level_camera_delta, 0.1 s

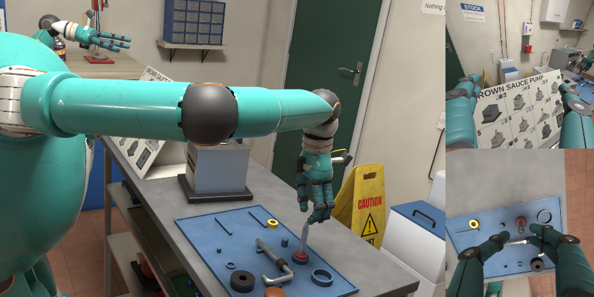R 232 429 802, 9 100 3, 33 0 -94, 32, tips 0 -25 146, 12 24 147, -12 23 146. L -317 209 1422, 98 17 -1, -1 1 -100, 126, tips 0 75 145, 12 -74 147, -12 -74 147. Base. Camera 559, 4 35 93, 100 -10 0

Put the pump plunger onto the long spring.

R499504500500500500497t500503500i500497500m500498500 L500500500 B500500500
